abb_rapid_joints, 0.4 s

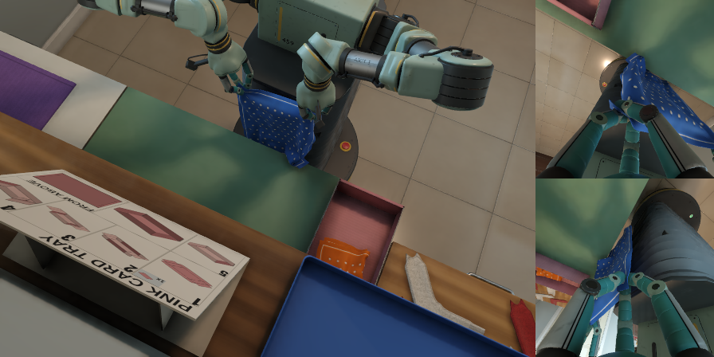R joints 110 44 -81 142 -91 86 74, 286 -92 195, -1 34 -94, -100 -2 1, 0, tips 0 -8 148, 4 5 148, -5 4 148. L joints 135 28 -107 137 148 -85 -90, 284 112 196, 0 7 -100, 85 -52 -4, 13, tips 0 -9 141, -19 -7 137, -6 14 142. Torso joints 249. Base. Camera 877 241 1191, -36 -15 -92, -44 90 3
T_ROB_R: MoveAbsJ [109.9,43.9,-81.2,142.0,-91.4,86.5,73.7], vmax, fine, tool0;
T_ROB_R: g_MoveTo 0.0;
T_ROB_R: Set_thumb [0.0,-7.8,148.2];
T_ROB_R: Set_index [4.3,4.9,147.6];
T_ROB_R: Set_middle [-5.4,3.6,148.4];
T_ROB_L: MoveAbsJ [134.7,27.5,-106.8,137.0,147.9,-84.7,-90.4], vmax, fine, tool0;
T_ROB_L: g_MoveTo 13.3;
T_ROB_L: Set_thumb [0.0,-9.4,141.3];
T_ROB_L: Set_index [-18.7,-6.7,136.6];
T_ROB_L: Set_middle [-5.7,13.6,141.9];
Set_torso [248.6];
Set_base [0.0,0.0,0.0];

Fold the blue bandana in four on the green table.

T_ROB_R: MoveAbsJ [108.8,43.9,-82.0,142.8,-93.0,85.8,74.6], vmax, fine, tool0;
T_ROB_R: g_MoveTo 41.8;
T_ROB_R: Set_thumb [0.0,21.5,128.4];
T_ROB_R: Set_index [-28.3,-16.8,117.2];
T_ROB_R: Set_middle [28.2,-16.5,117.5];
T_ROB_L: MoveAbsJ [132.4,27.7,-105.9,137.8,146.1,-85.3,-93.4], vmax, fine, tool0;
T_ROB_L: g_MoveTo 38.3;
T_ROB_L: Set_thumb [0.0,-22.4,130.5];
T_ROB_L: Set_index [-26.2,15.4,121.7];
T_ROB_L: Set_middle [24.9,14.6,120.3];
Set_base [0.0,-0.1,0.0];
